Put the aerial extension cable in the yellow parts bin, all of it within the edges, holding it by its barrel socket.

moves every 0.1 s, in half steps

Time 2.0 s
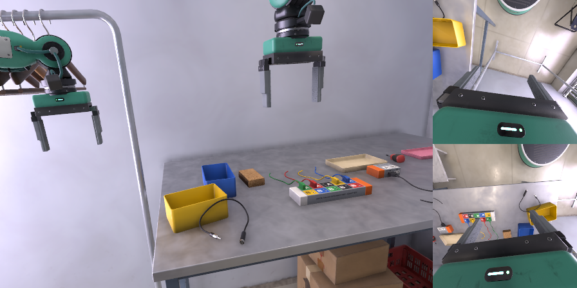C514 R540515380500600500404500472110e584437301 L407532395499600500404499473110e336468335

R499498496 L498498497
R499500496
R502508496500504500500
R508522494500512500500e510528503
R511542492500518503500e514546502
R513558490500522503500e515558504
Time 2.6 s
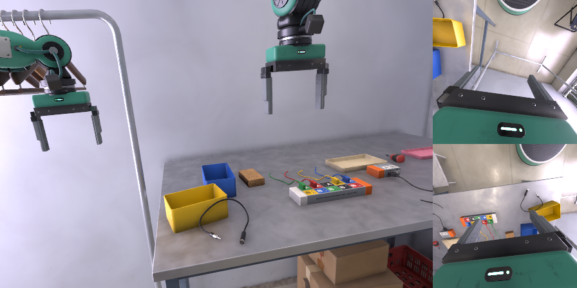C514 R541521379499600499402499480110e586441301 L407532395499600500404499473110e336467335

R510574490498526501500e518572504
R499588488497530502500e516582511
R486600488497530502500e512588516
R472606489497528502500e505596526
R457606492498526501500e500594533
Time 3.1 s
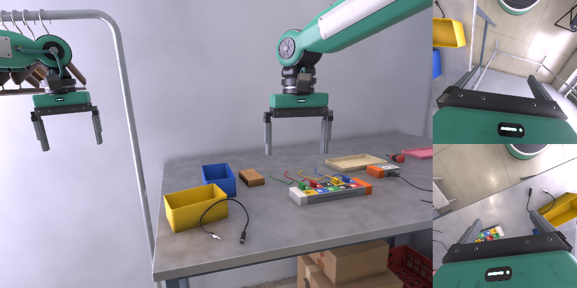C514 R539545377497600497400497505110e589461303 L407532395499600500404499473110e336467335

R445602494497524500500e492594539
R434598492499520498500e485588546
R428588494500516497500e477578550
R424574499502512496500e472562556
R430562497502510496500e471550552
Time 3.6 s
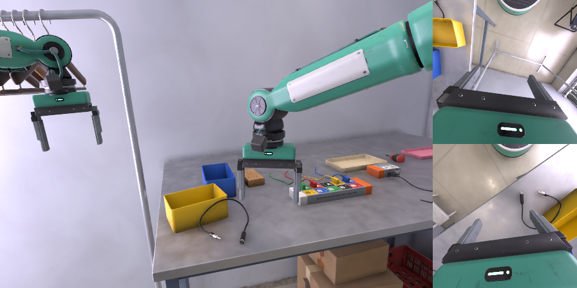C514 R522571377498600497403498522110e584482315 L407532395499600500404499473110e336468335

R437548500503506498500e470542547
R448536497503504498500e474530539
R460524497503502498500e478518534
R476514498
R489504498
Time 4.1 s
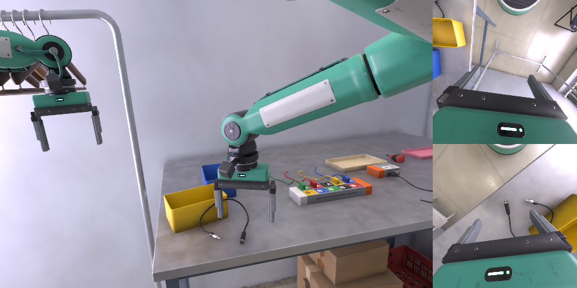C514 R510580377500600499403500526110e578488325 L407532395499600500404499473110e336467335

hold
hold
hold
hold
R498498497
R496496495502502499500
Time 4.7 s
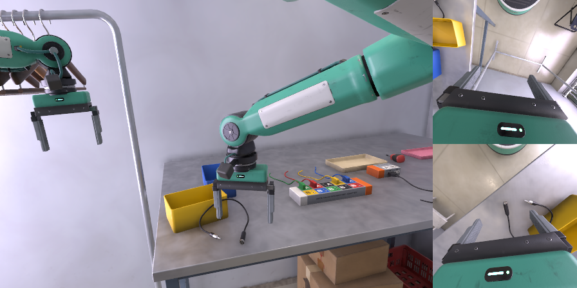C514 R509580377500600500403500526110e578489325 L407532395499600500404499473110e336467335

hold
R499496496500500500500
hold
hold
R496514498500500500460
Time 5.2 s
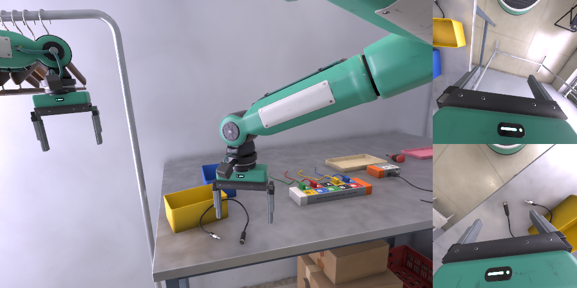C514 R509580377500600500403500526110e578489325 L407532395499600500404499473110e336467335

R495528496500498500460
R495540496500498500460
R495542496502498499460
R495538496502498499473
R499530496
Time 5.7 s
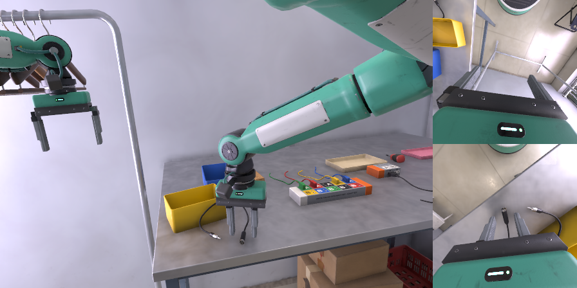C514 R508591377500600500403500524042e576493327 L407532395499600500404499473110e336467335

R499518498
R499510498500498500500
hold
hold
R500498497500500500460
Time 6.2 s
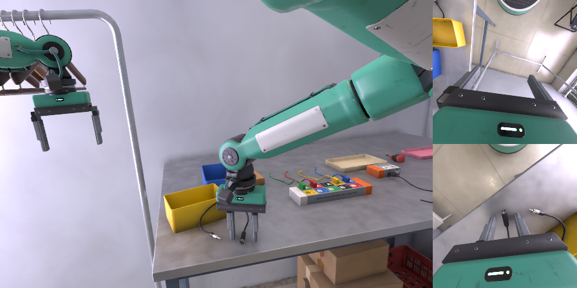C514 R508593377500600500403500523042e575495327 L407532395499600500404499473110e336467335

R500498497500500500460
R499498498500500500460
hold
hold
hold
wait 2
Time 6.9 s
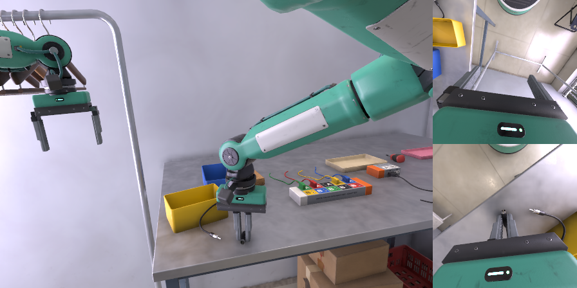C514 R508593377500600499403500523011e575495327 L407532395499600500404499473110e336467335

R495478494502502499500
R492456489500504500500
R485436484500506500500
R477422480500506500500
R472410473500506500500
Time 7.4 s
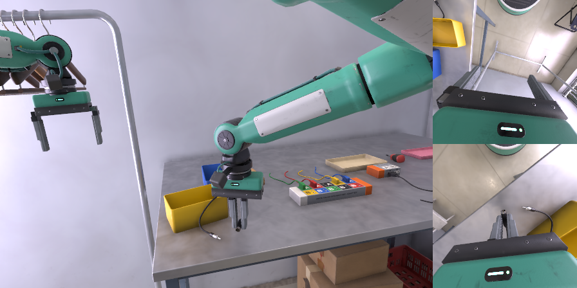C514 R505581374500600500404500527011e578491325 L407532395499600500404499473110e336467335

R470408470500506500500
R469408468500508500500
R466408465498508501500
R466408465498508501500
R466408465500508500500e496482511
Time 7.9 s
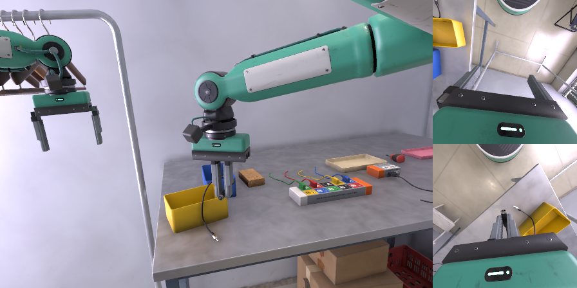C514 R497556366499600500406499534011e580484324 L407532395499600500404499473110e336467335

R468408467499508498500e495480516
R469406468499508498500e492486519
R471406472498506501500
R475408476498506501500
R482408483
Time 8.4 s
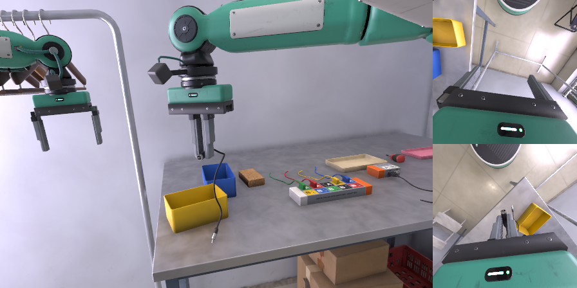C514 R490531359500600500409500541011e578480327 L407532395499600500404499473110e336467335

R487408490500504500500
R489408496
R487408502
R484416509
R481428514
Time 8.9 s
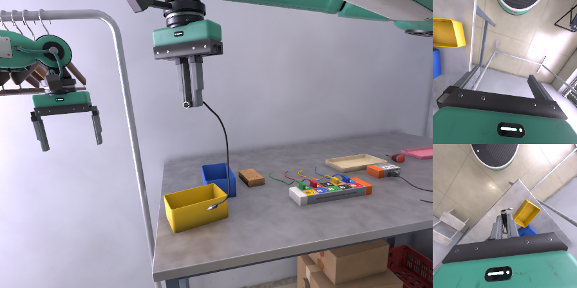C514 R487508359500600501409499542011e574476334 L407532395499600500404499473110e336467335

R477446520
R472462523e468494541
R466480528e467486540
R463492530500500500500e466486538
R461498532e463492538
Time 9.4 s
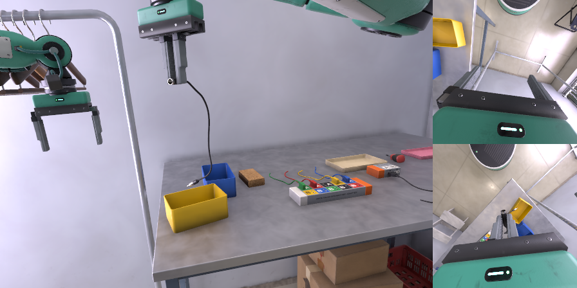C514 R480499366500600500410500543011e566473345 L407532395499600500404499473110e336468335

R461498532e470490533
R466500528e469482528
R471498524e475490524
R474498519e474496522
R478498514
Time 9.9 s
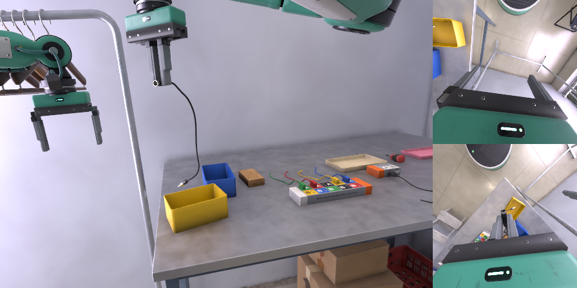C514 R471499374500600500410500543011e558471352 L407532395499600500404499473110e336467335

R483498510
R489498506
R494498502
hold
hold
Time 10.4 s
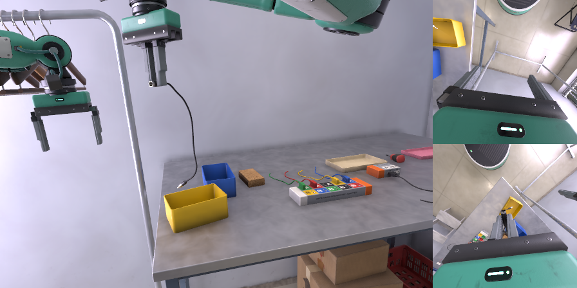C514 R469499377500600500410500543011e556471354 L407532395499600500404499473110e336467335

hold
hold
hold
hold
hold
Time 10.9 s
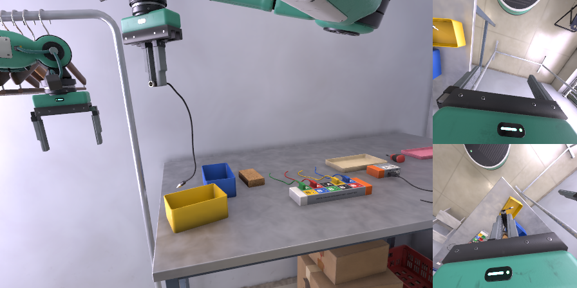C514 R469499377500600500410500543011e556471354 L407532395499600500404499473110e336467335

hold
hold
R503502498500492500500
R510508500500484500500
R517516502500478500500
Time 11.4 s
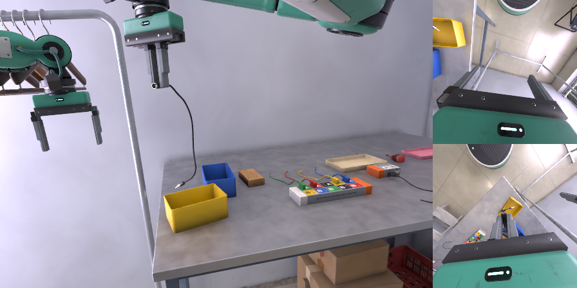C514 R471501377500600500406500535011e557471353 L407532395499600500404499473110e336467335

R521520504501472502500
R524524505501468502500
R525526506500464500500
R525526506502464499500
R525526506503464500500
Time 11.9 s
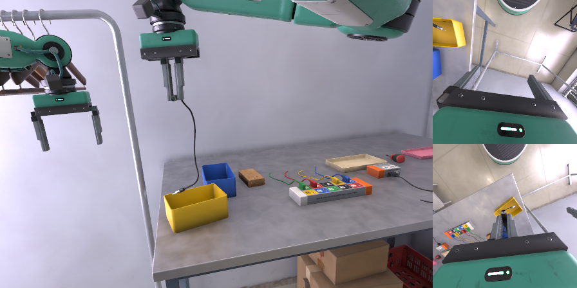C514 R478508380500600500400500504011e562474348 L407532395499600500404499473110e336467335

R525526506501464502500
R525524506500464500500
R525526506502464499500
R524526505503464500500
R524528505503464500500
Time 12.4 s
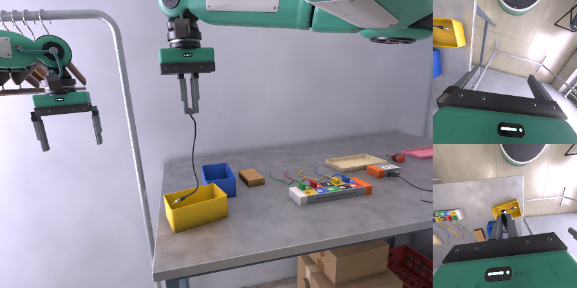C514 R485516382500600500404500470011e568477342 L407532395499600500404499473110e336467335

R522530503500464500500
R526540505500464500500
R532550506502464499500
R531556504502464499500
R530556503499464498500e512506483
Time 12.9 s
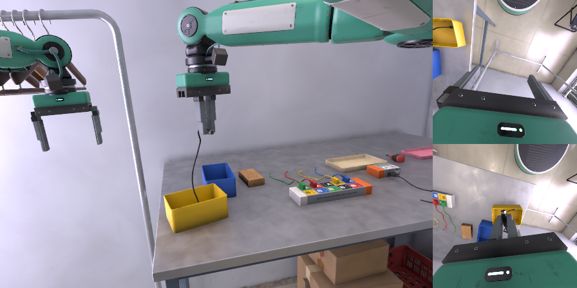C514 R493529384501600499420500440011e572479336 L407532395499600500404499473110e336467335

R524556505499464498500e507506490
R519556506499464498500e504508495
R513550508499464498500
R507542510500464497500
R501536512502462499500
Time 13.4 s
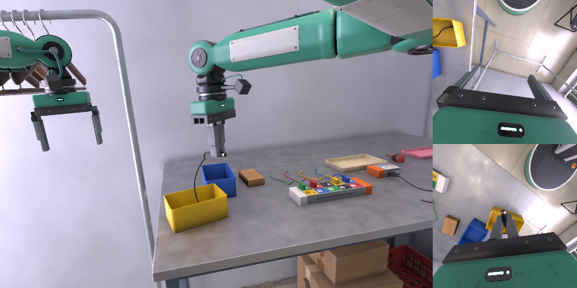C514 R497543387503600498445500416011e573481335 L407532395499600500404499473110e336467335

R498532511500464500500
R497532512499464498500
R494532512500464497500
R491532514502464499500
R489530516502464499500
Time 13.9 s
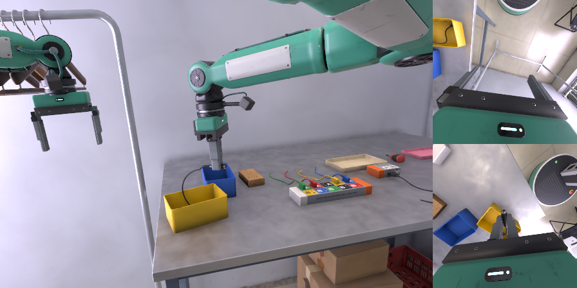C514 R496552391505600499476500403011e570485338 L407532395499600500404499473110e336467335

R491532514502462499500
R491532514502462499500
R491532514502464499500
R490532517502464499500
R488534521502464499500e477510522
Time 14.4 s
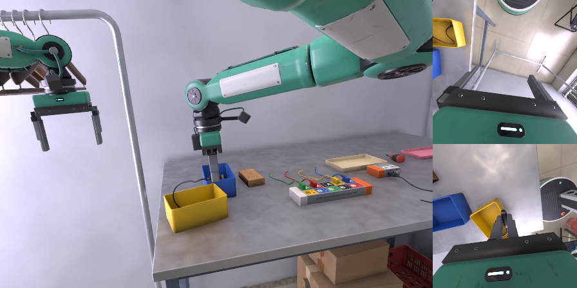C514 R493562396506600501511500401011e566489342 L407532395499600500404499473110e336467335

R485536526502466499500
R482546539502468499500
R476558545500470500500
R481568534500468500500
R490572517503466500500
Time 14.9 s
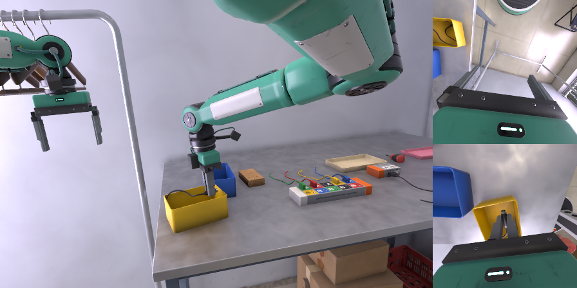C514 R489577406507600502541499409011e557495349 L407533395499600500404499473110e336467335

R496566505503470500500
R499554498503476500500
R498540497503484500500
R499526496
R500512497500498500500
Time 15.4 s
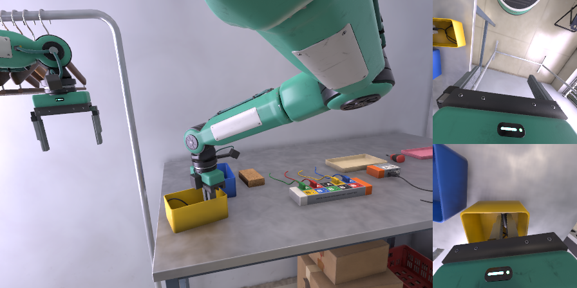C514 R489589407506600504555500416011e554500349 L407532395499600500404499473110e336467335

hold
hold
hold
R499498498500500500515
hold
R498498497
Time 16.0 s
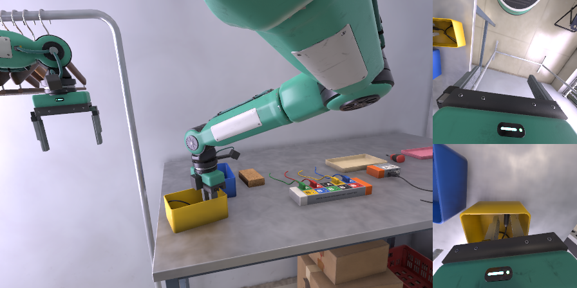C514 R489590407506600504555500417026e554500349 L407532395499600500404499473110e336467335

hold
R499488496
R499472498
R499450498e505474506
R499432498e508470504
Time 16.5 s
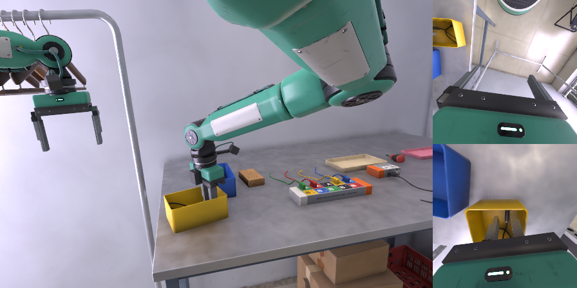C514 R489584407506600504555500417026e555497349 L407532395499600500404499473110e336467335

R500420497500500500513e511468502
R504412495e515472496
R513412490500500500540e520468493
R528416484
R545426476499498498536
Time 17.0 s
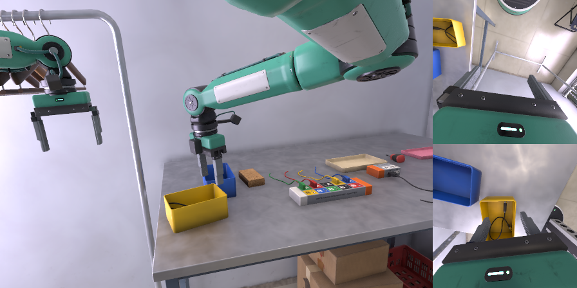C514 R492563405506600504555501416071e562488346 L407532395499600500404499473110e336468335

R557432472
R557442472500500500518
R551452474
R537462480
R526470485
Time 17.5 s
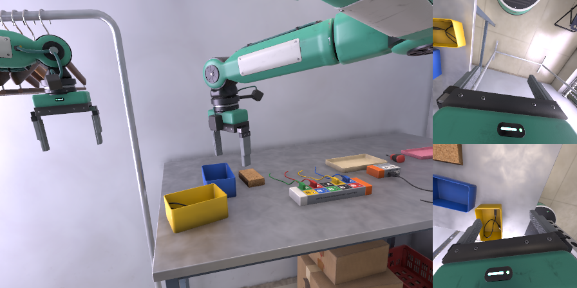C514 R506548399506600504555500417110e573481335 L407532395499600500404499473110e336468335

R516482491
R505492494
hold
hold
hold
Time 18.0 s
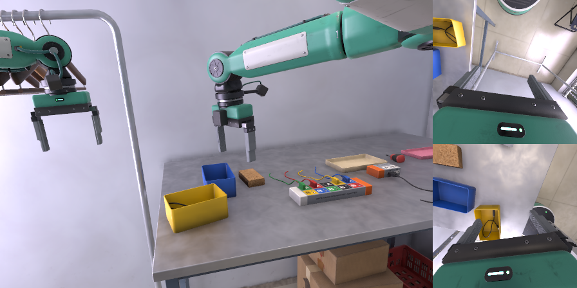C514 R508546398506600504555500417110e574480333 L407532395499600500404499473110e336468335

hold
hold
hold
hold
hold
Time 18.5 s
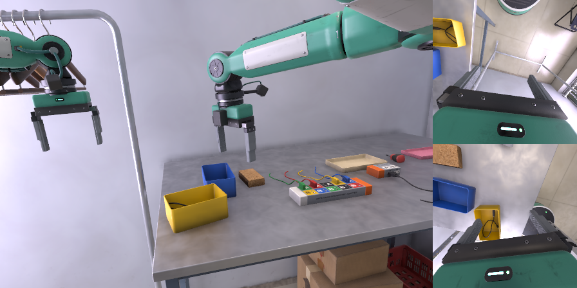C514 R508546398506600504555500417110e574480333 L407532395499600500404499473110e336468335

done
